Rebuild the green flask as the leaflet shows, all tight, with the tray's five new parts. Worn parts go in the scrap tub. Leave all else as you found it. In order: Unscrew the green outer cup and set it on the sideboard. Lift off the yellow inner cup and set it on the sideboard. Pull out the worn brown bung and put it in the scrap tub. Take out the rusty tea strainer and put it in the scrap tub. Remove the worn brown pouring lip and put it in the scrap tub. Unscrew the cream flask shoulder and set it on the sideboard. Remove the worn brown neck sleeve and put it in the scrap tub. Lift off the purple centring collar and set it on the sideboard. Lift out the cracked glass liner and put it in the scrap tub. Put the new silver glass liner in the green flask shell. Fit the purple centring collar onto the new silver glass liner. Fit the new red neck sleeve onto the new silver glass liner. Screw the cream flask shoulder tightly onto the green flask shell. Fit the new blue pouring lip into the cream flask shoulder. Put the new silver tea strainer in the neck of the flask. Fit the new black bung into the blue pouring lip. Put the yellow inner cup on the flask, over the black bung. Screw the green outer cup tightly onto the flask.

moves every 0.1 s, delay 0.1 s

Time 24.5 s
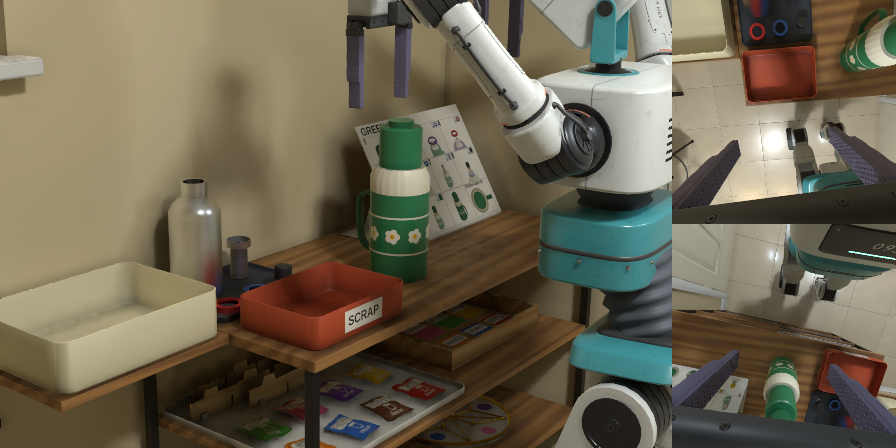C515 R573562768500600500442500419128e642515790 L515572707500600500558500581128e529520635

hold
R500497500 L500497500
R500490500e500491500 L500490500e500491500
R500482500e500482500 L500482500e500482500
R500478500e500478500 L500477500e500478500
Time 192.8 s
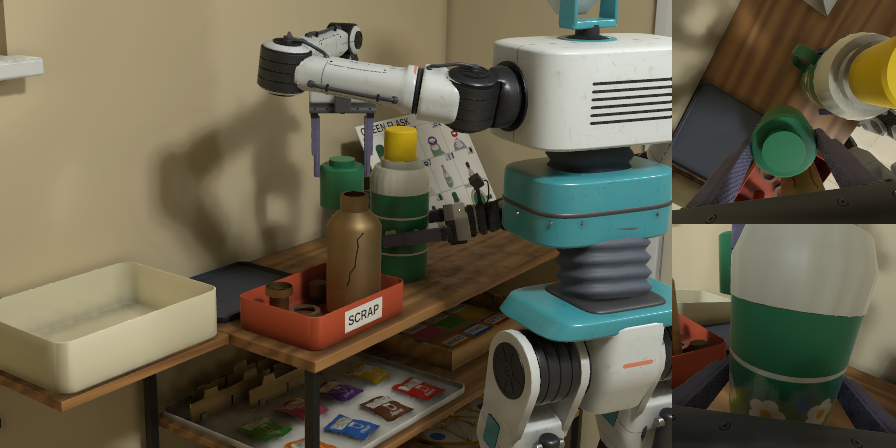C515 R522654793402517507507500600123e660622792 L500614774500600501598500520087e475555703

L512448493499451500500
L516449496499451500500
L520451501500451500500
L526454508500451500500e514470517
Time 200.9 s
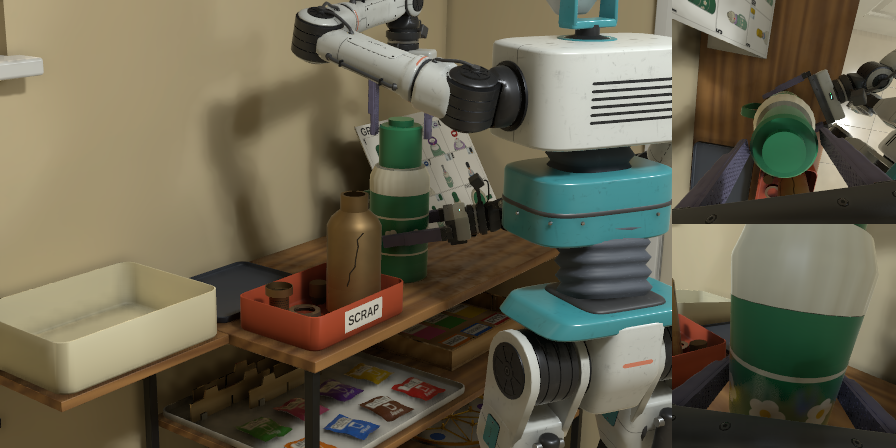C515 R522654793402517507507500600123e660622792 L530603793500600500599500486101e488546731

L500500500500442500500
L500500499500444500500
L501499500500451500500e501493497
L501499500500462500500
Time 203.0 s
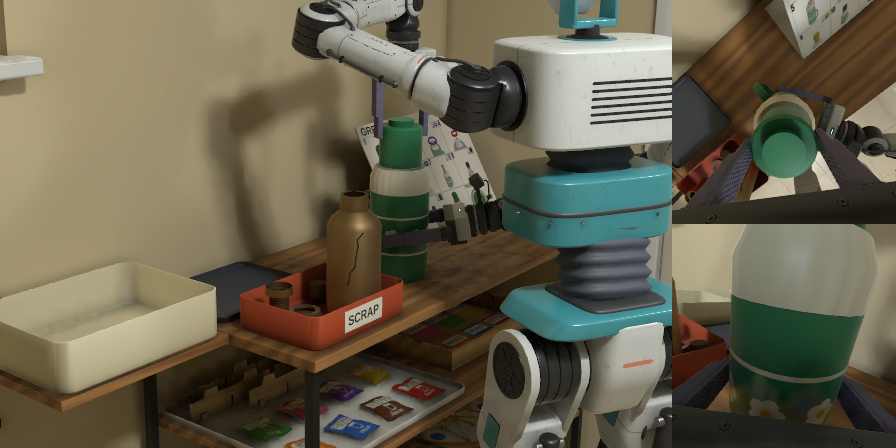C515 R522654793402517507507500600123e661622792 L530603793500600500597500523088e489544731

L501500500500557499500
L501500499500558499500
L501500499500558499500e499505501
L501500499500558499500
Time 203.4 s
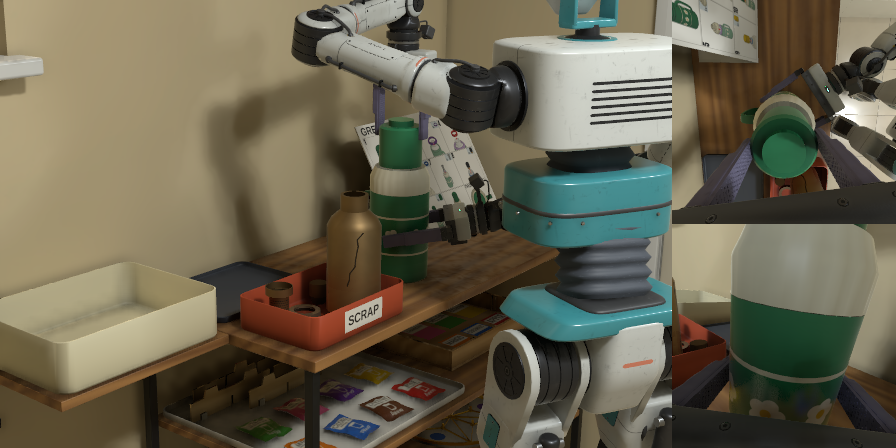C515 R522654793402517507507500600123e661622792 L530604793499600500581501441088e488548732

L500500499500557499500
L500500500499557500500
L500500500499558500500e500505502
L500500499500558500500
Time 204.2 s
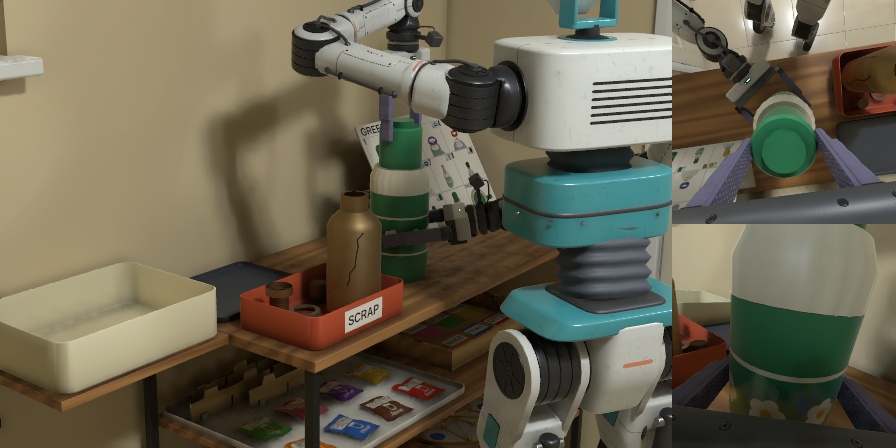C515 R522654793402517507507500600123e660622792 L530604793500600500428500430088e487553733

L500500499500558500500e500503501
L500500500500556500500
L500500500499549500500
L501500500499541500500
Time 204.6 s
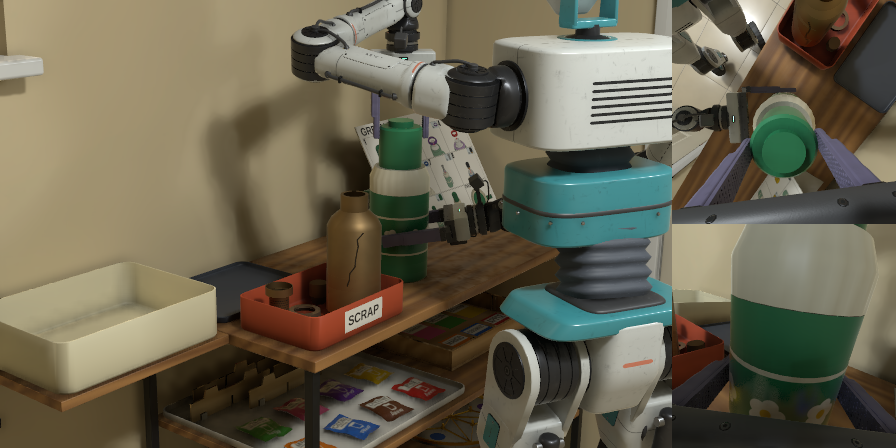C515 R522654794402517510510500599123e660622792 L530604793500600500400500503088e487555733

L500500499500528500500
hold
hold
hold
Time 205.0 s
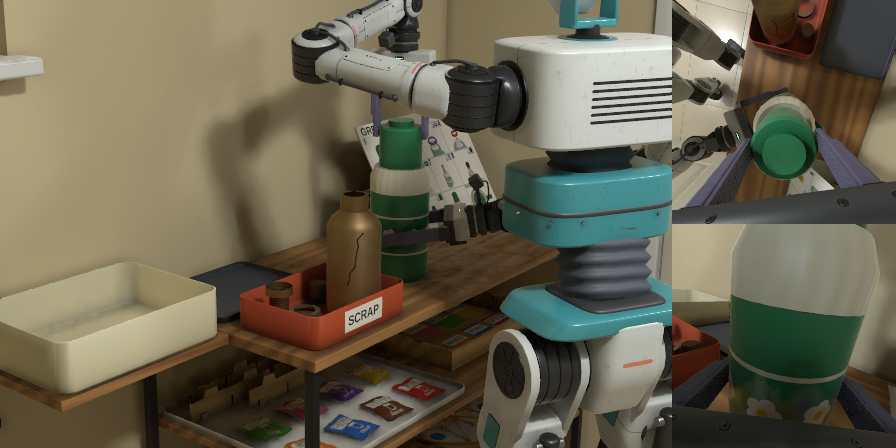C515 R522654795402517511511500599123e660621793 L530604793500600500405500530088e487556734

R500499495500494500510 L501500499500505500522
hold
hold
hold
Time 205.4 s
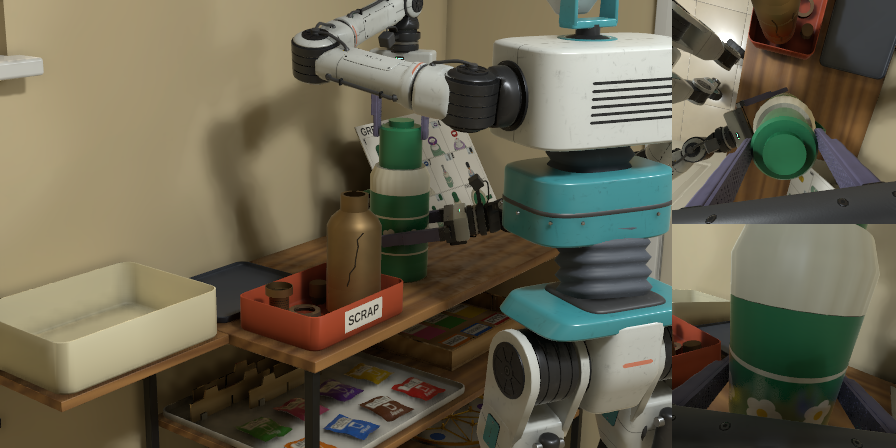C515 R522654794402517510510500599126e660621793 L530604793500600500405500531093e487556734

hold
hold
R503499499 L499498501
R515497499 L499484500e502490500
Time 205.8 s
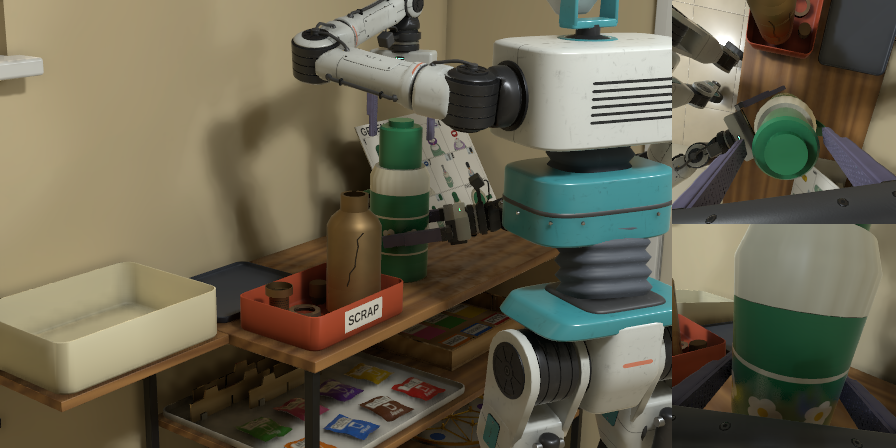C515 R522654793402517507507500600128e660622792 L530604793500600500406500534110e488556734

R529494498 L500468500e505476499
R536493497 L501460500e507469498
R536493497 L501461500e508473499
R535493497 L500466500e508477499
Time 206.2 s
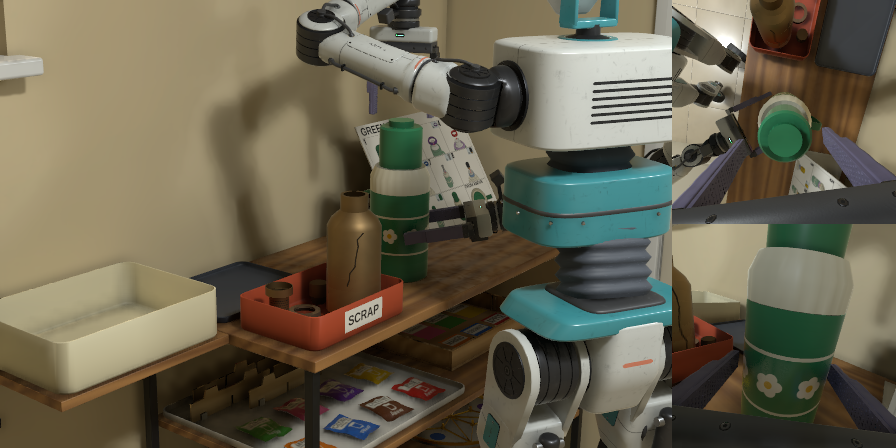C515 R534652793402518506506500600128e671620794 L530590793500600500406500534110e489548734

R534493497 L500473500e507479497
R530494497 L500481500e506485498
R525495498 L500488500
R517497499 L499495500
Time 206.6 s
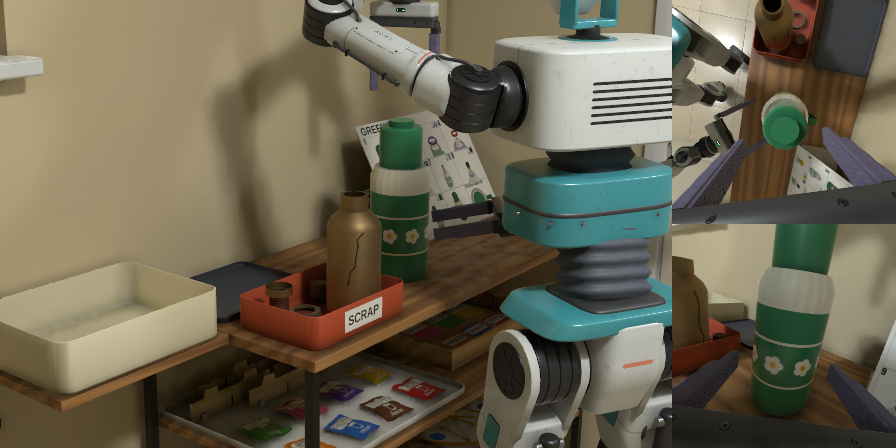C515 R548650792402518506506500600128e686617792 L530580793500600500406500534110e492539733

R510498499
R504499500
L500500500
R500500500
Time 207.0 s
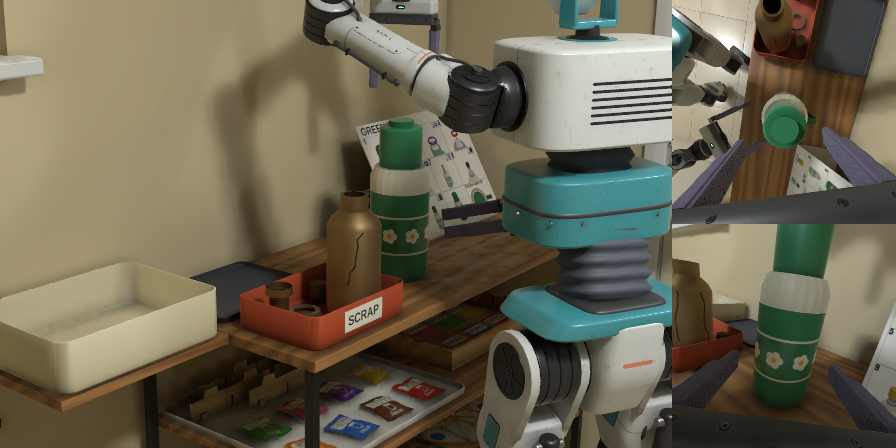C515 R552649791402517506506500600128e691617789 L530579793500600500406500534110e493538733

hold
hold
hold
hold
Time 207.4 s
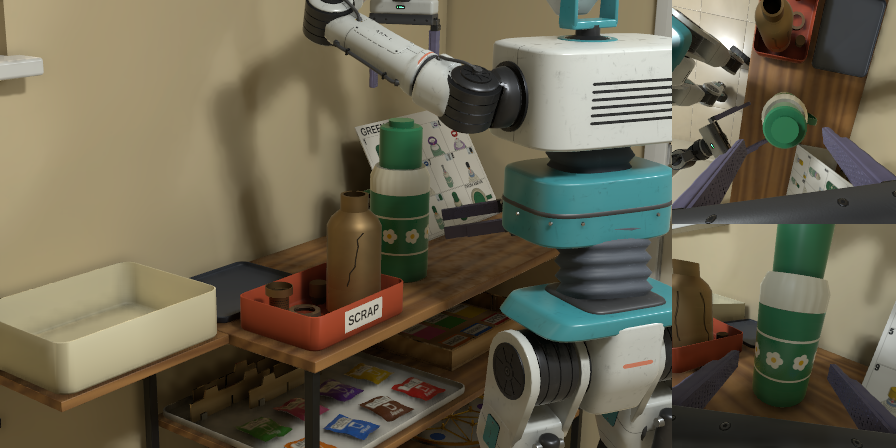C515 R552649791402517506506500600128e691617789 L530579793500600500406500534110e493538733

hold
hold
hold
hold
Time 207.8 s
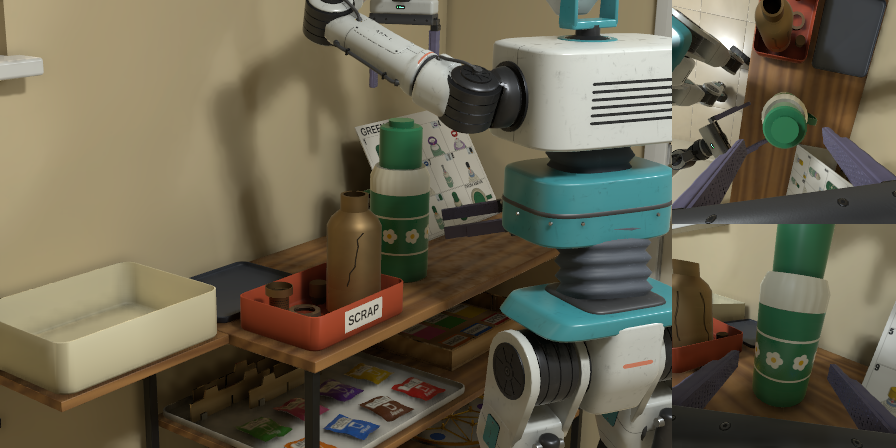C515 R552649791402517506506500600128e691617789 L530579793500600500406500534110e493538733

done
